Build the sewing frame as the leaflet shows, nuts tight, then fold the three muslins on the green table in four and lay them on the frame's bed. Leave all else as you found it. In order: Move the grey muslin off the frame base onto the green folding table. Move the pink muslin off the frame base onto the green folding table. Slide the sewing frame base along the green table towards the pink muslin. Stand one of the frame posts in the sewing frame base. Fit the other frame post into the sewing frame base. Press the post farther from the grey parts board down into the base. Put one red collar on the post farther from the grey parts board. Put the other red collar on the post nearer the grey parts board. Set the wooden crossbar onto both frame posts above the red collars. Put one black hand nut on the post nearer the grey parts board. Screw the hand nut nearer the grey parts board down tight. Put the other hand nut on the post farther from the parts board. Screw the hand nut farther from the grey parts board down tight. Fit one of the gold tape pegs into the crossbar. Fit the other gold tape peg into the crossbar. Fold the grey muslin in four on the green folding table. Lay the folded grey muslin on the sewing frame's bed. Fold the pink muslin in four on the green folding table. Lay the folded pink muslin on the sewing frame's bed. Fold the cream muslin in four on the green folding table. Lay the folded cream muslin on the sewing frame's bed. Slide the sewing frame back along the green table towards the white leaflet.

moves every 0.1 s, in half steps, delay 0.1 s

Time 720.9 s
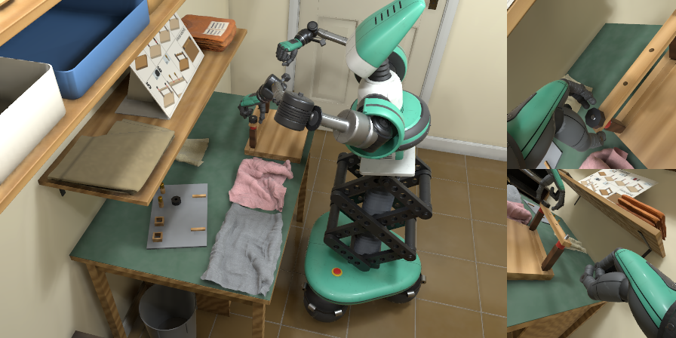C543 R535782728461586468432450447000t535565602i520542564m505540564r490538559l478537555e641762720 L502778629500600500584500446050t515486624i523421625m506421625r490460566l479461559e530702534

L498498500500442500500
L500500500500450500500
L500500500500458500500e503492542
L502500500500476500500
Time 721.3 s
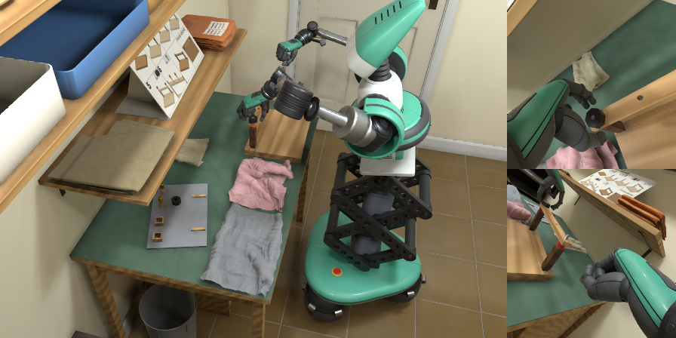C543 R535782728461586469432450447000t535565602i520542564m505540564r490538559l478537555e641762720 L502778629500600501599501485050t515486624i523421625m506421625r490460566l479461559e530700544

hold
hold
hold
hold
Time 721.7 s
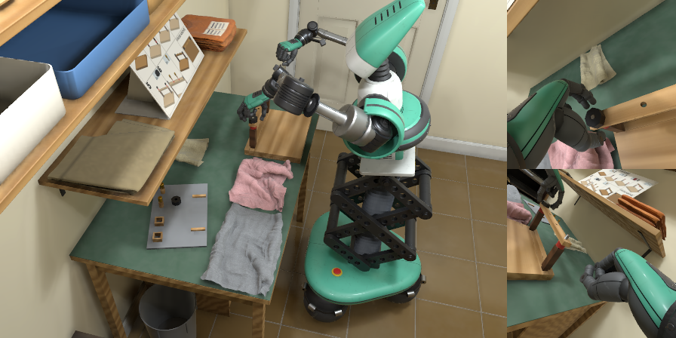C543 R535782728461586468432450447000t535565602i520542564m505540564r490538559l478537555e641762720 L502778629499600501600501496050t515486624i523421625m506421625r490460566l479461559e530699547

hold
Lt500495500i501505500m501505500
L500498500
Lt500495500i500505500m500505500
Lt500496500i500505500m500505500
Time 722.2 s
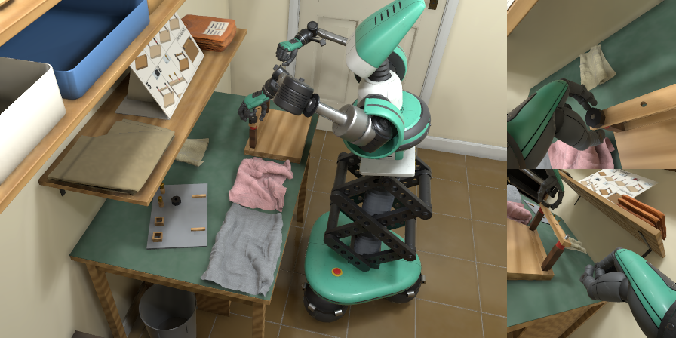C543 R535782728461586468432450447000t535565602i520542564m505540564r490538559l478537555e641762720 L502778629499600501600501496042t515482624i524425626m507425625r490460566l479461559e530699547

Lt500496500i500505500m500505500
Lt500496500i500505500m500505500
Lt500496500i500506500m500505500
Lt500496500i500506500m499500500
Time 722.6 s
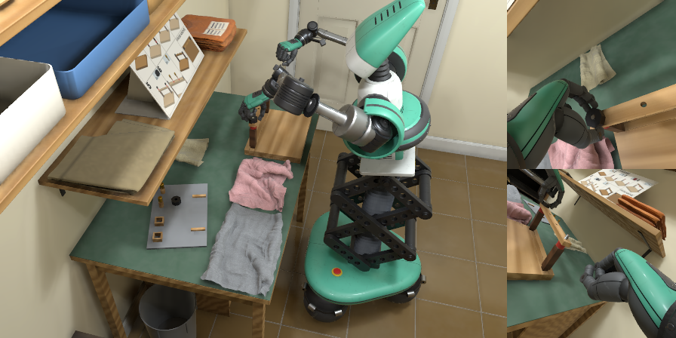C543 R535782728461586468432450447000t535565602i520542564m505540564r490538559l478537555e641762720 L502778629499600501600501496032t515478624i524431626m506430625r490460566l479461559e530699547

Lt500499500i500501500m500501500
Lt500490498i499504498m500505498r500499499l500500499
Lt501481495i498509497m500509497r500500497l500500497
Lt501482495l501500497
Lt502482495i499510498m500509497r500500497
Lt502482495m500510497r500500497l501499498
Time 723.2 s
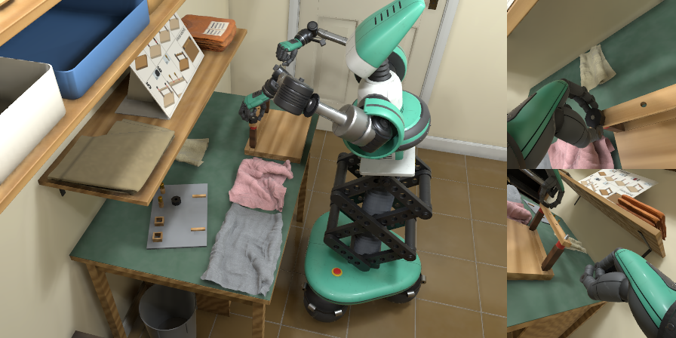C543 R535782728461586468432450447000t535565602i520542564m505540564r490538559l478537555e641762720 L502778629500600501600501496028t515476624i524433625m506432625r490460563l479461557e530699547

Lt502481495l500500498
Li498511497r500500497l500500498
Lt502480495r500500497l500500498
L500500500500506500500t502479494l500499498
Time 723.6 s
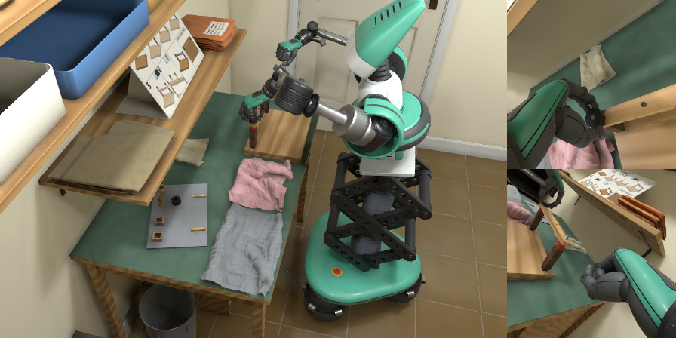C543 R535782728461586468432450447000t535565602i520542564m505540564r490538559l478537555e641762720 L502778629499600501600501496028t515476624i524433625m506432625r491460560l479461554e530699547

L500500500500518500500m499510496r500499498l500499498
L500500500500530500500t502478494i498511497m499511496
L500500500500534500500t501477493i498512496r499499499l500499499
L502500500500534500500t500475492i498513496m500511496r499499499l500499499
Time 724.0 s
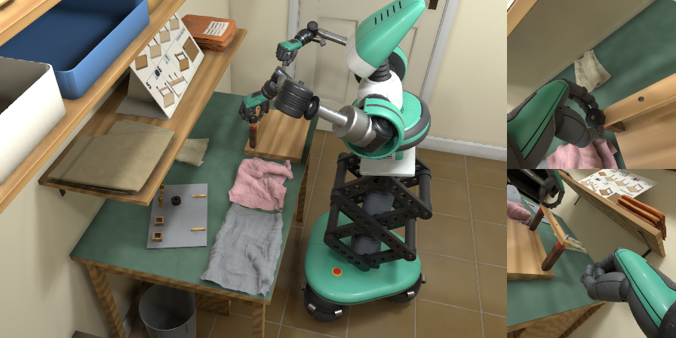C543 R535782728461586468432450447000t535565602i520542564m505540564r490538559l478537555e641762720 L502778629499600500598501481027t518475624i523433625m505433625r491459558l479460552e530699544

L502500500500534500500e502504471
L500500500500536500500r500499499l500499499
L500500502500536500500t498476492r500499499
L500500502500534500500
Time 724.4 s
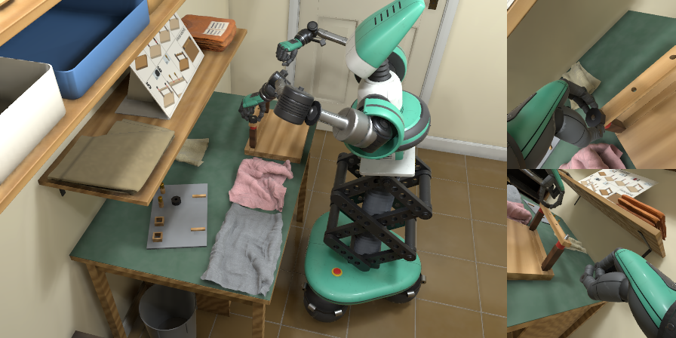C543 R535782728461586468432450447000t535565602i520542564m505540564r490538559l478537555e641762720 L502778629499600500591501458027t518475624i523433625m505433625r490458557l478458551e530700538

L502500502500534500500
L500500502500528500500
Lt496476492i499514496r500499500
hold
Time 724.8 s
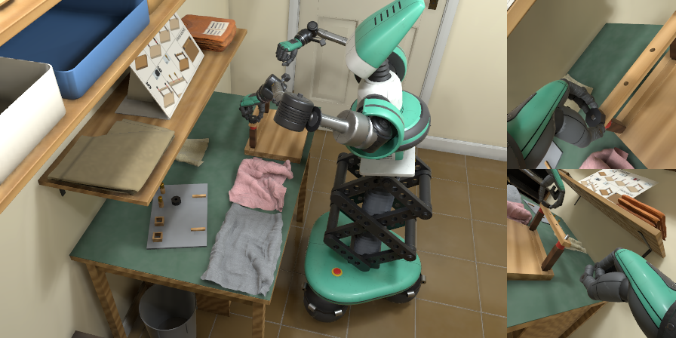C543 R535782728461586469432450447000t535565602i520542564m505540564r490538559l478537555e641762720 L502778629499600500580500440027t519475624i523433625m505433625r490458556l478458551e530703533

L502500502
Lt494476492i499513496
L502500502500508500500e501498496
L500500502500522500500e502500488
L500498502500532500500
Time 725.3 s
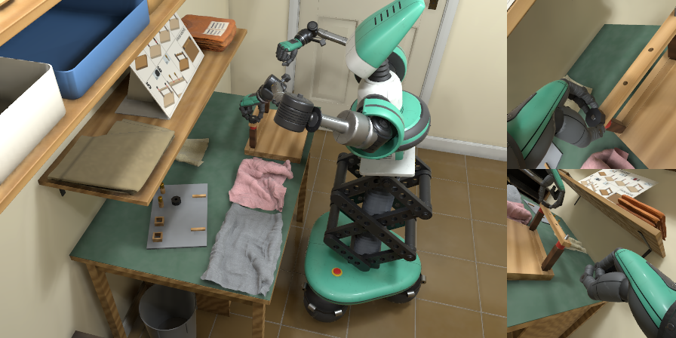C543 R535782728461586469432450447000t535565602i520542564m505540564r490538559l478537555e641762720 L502778629499600500579500439026t518475624i524433625m505433625r490457556l478458551e530703532

L500498502502534500500
L502500502502536500500t493476492
L502498502500536500500
L500498502500536500500
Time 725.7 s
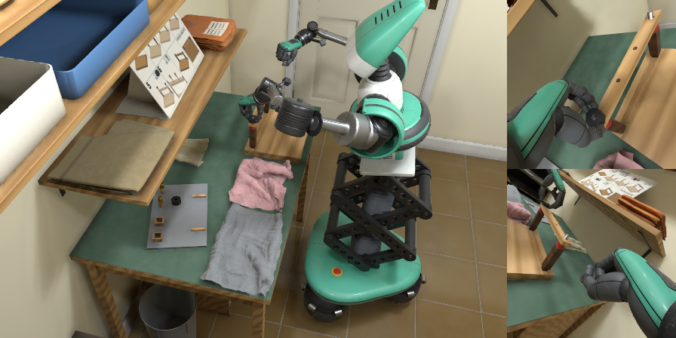C543 R535782728461586469432450447000t535565602i520542564m505540564r490538559l478537555e641762720 L502778629500600501564501423026t519475624i524433625m504433625r490457556l478458551e530705528

L498500500500536500500
L498500498500536500500t492476492i499510497m501512496
L498500498500536500500
L498500498500528500500
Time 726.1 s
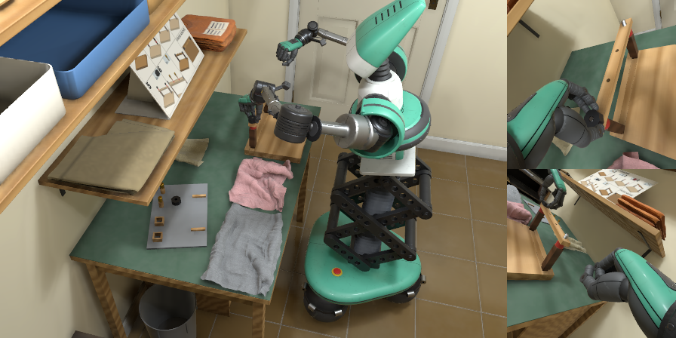C543 R535782728461586468432450447000t535565602i520542564m505540564r490538559l478537555e641762720 L502778630500600501543500410025t519474624i524436624m505433625r490457556l478458551e529709526

hold
Lt492479493i499503500m501515494
L495500497500502500500
Le502494500
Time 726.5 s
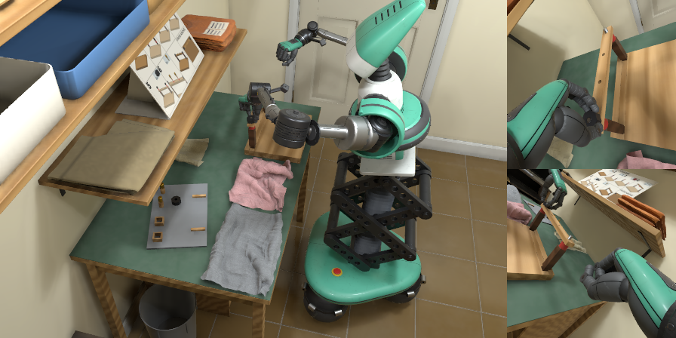C543 R535782728461586468432450447000t535565602i520542564m505540564r490538559l478537555e641762720 L503778630500600501531501405021t516472624i524440624m506431626r490457556l478458551e528712525

hold
hold
hold
Lt495490497i500501499m500508497
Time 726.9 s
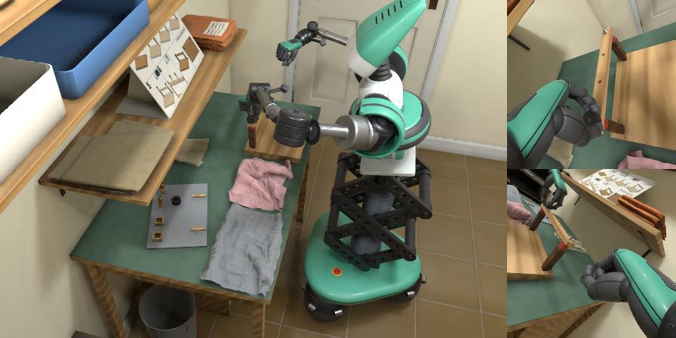C543 R535782728461586468432450447000t535565602i520542564m505540564r490538559l478537555e641762720 L503778630500600501531501405022t517472624i523439624m507431626r490457556l478458551e529711525

Lt501500500i500499500m500501500
Lt500501500m500499500
Lt499502500i500498500m500499500
Lt498502500i500498500m500498500
Lt498502500i500497500m500497500
L498500498t498509500i500487501m500492499r500501502l500501503
Lt498514500i500480501m500490499r500502506
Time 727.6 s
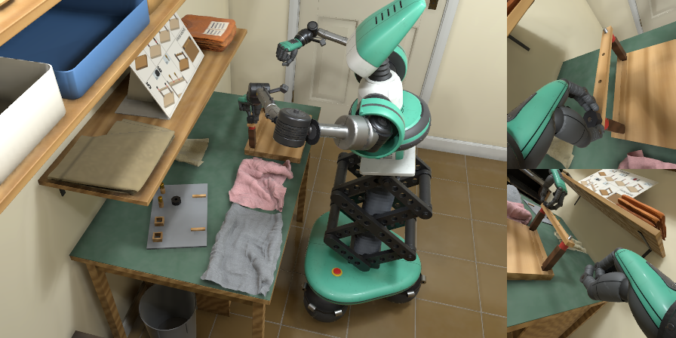C543 R535782728461586468432450447000t535565602i520542564m505540564r490538559l478537555e641762720 L502778629500600501530501405028t517475624i524436624m507428626r490457556l478458551e529711525

Lt498513500i500482500m500493499r500501505l501502506
Lt499506500i500493500r500501503l500501503
Lt499500500i500501500m499500500r500500502l500500503
Lt500498500r500500502l500500502
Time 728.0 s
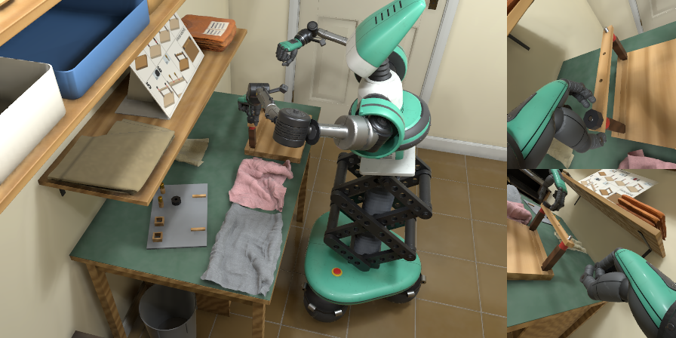C543 R535782728461586468432450447000t535565602i520542564m505540564r490538559l478537555e641762720 L502778629500600501531501405055t515489624i524417625m507419625r490459561l478460556e528711525

Lr500500502
Lr500500502
Lr500500502l500500501
hold
Lr500501501
Lr500501501l501501501
L498500498
L494500499
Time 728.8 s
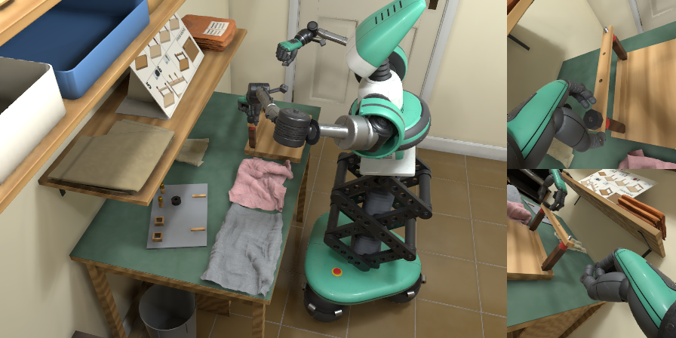C543 R535782728461586468432450447000t535565602i520542564m505540564r490538559l478537555e641762720 L502778629500600501531501405052t515487624i524420625m506419625r490460565l478460559e529711525

L492500499
hold
hold
hold
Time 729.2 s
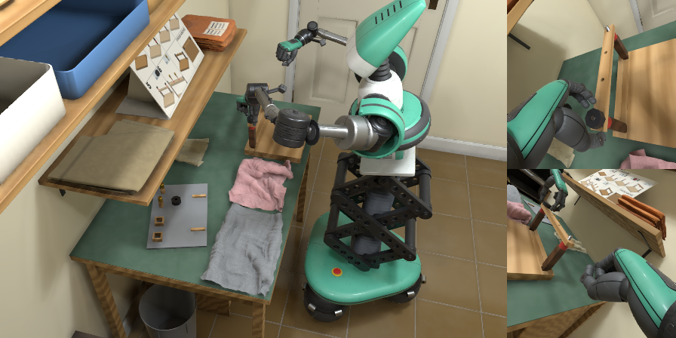C543 R535782728461586468432450447000t535565602i520542564m505540564r490538559l478537555e641762720 L501779629500600501531501405052t515487624i524420625m506419625r490460566l479461559e528712525

Lt500495500i500505500m500505500
hold
Li500505500m500505500
Lt500496500i500505500m500505500
Lt500496500i500505500m500505500
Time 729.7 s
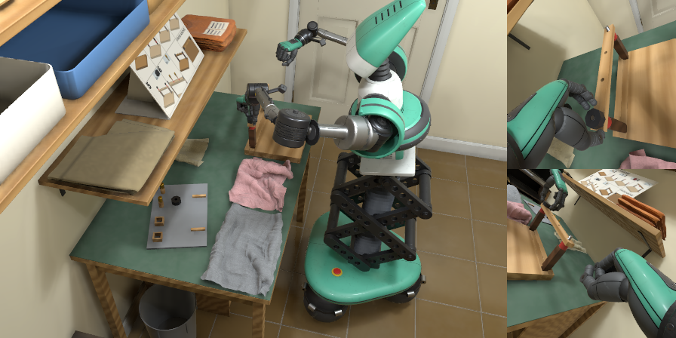C543 R535782728461586468432450447000t535565602i520542564m505540564r490538559l478537555e641762720 L501779629500600501531501405043t515483624i524425625m506424625r490460566l479461559e528712525

Li500505500m500505500
Lt500496500i500505500m500505500
Lt500496500i500505500m500505500
Lt500496500i500505500m500505500
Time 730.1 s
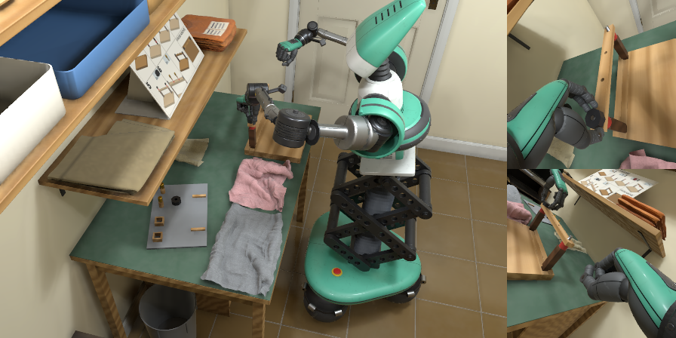C543 R535782728461586468432450447000t535565602i520542564m505540564r490538559l478537555e641762720 L501779629500600501531501405033t515479624i524431625m506430625r490460566l479461559e528712525

Lt500501500i500505500m501500500
Lt501486497i499506498m500506497r500500499l500500499
L500500498t503471491i498513496m500513495r500500497l500500497
Lt504464487i498515494m499516493l501500497
Lt502472491i498512496m499513495r500500497
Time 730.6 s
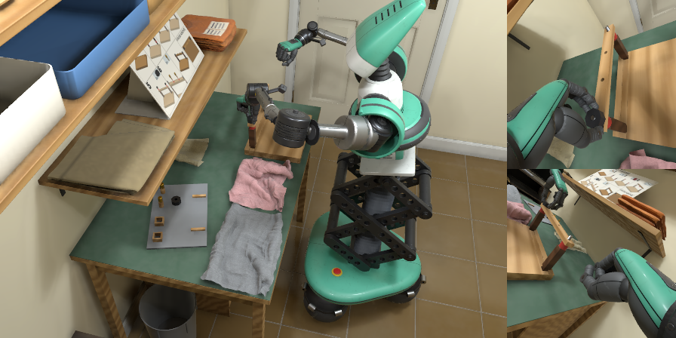C543 R535782728461586468432450447000t535565602i520542564m505540564r490538559l478537555e641762720 L501779629500600501531501405027t515476624i524434625m506432625r490460564l479461558e528712525

Lt502472491i498514496m499514495r500500497l501499498
Lt502471490l500500498
Li498515495m500515494r500500497l500500498
Lt503470489i497516495r500500497l500500498
Lt503469489m500516494l500499498
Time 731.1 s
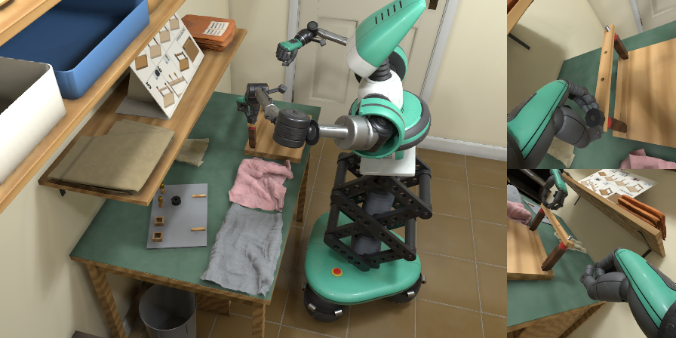C543 R535782728461586468432450447000t535565602i520542564m505540564r490538559l478537555e641762720 L501779629500600501531501405027t515475624i524434625m505433625r490460561l479461555e528712525

Lt503468489r500499498l500499498
Lt503467488i497517494r500499498l500499498
L500498500498502500500t503466487m500517493
L500498500498506500500i498518494r499499499l500499499
L502498500500510500500t503465486
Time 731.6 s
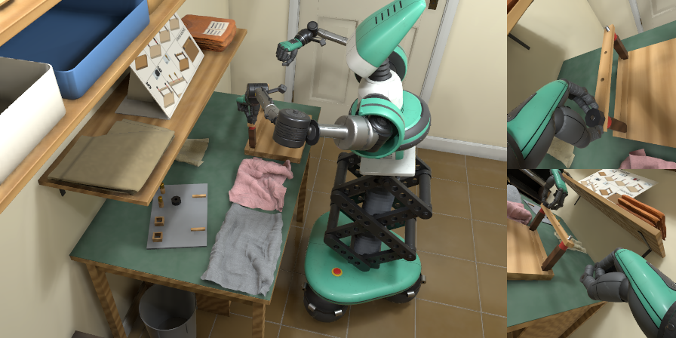C543 R535782728461586468432450447000t535565602i520542564m505540564r490538559l478537555e641762720 L501779629500600500530500405027t515475624i523434625m505433625r491459557l478459552e528712525

L504498499502512500500t503464485i498519493r499499499
L504498499500514500500t503462484i496520493m501519492r500498499
L504498501500514500500
L504500501500514500500m500519492
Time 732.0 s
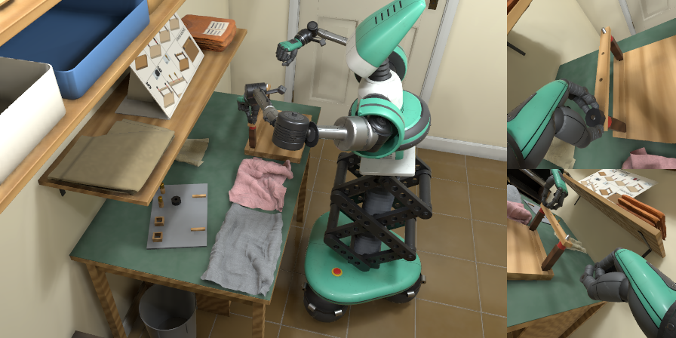C543 R535782728461586468432450447000t535565602i520542564m505540564r490538559l478537555e641762720 L501778629500600501523500403026t517475624i524434625m505433625r490458556l478459551e528714525

L504500501500512500500t501461484
L502498502500510500500
hold
L502500500
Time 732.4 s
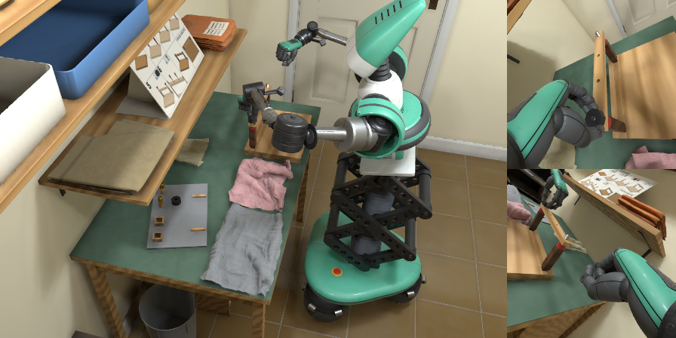C543 R535782728461586469432450447000t535565602i520542564m505540564r490538559l478537555e641762720 L502778629500600501514501401026t518476624i522434625m505434625r490457556l478459551e527716525

hold
Lt499461483m500518492
hold
hold
L500500500500506500500
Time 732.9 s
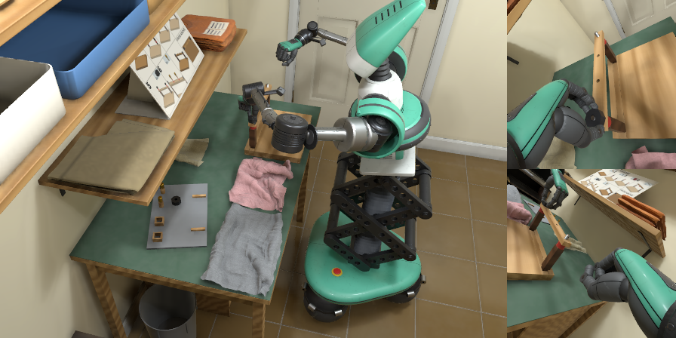C543 R535782728461586469432450447000t535565602i520542564m505540564r490538559l478537555e641762720 L502778629500600501514501401026t518476624i522434625m505434625r490457556l478459551e527716525

L500500500500510500500
L500498500500514500500t497461483
L500498502500518500500
L500500502500518500500
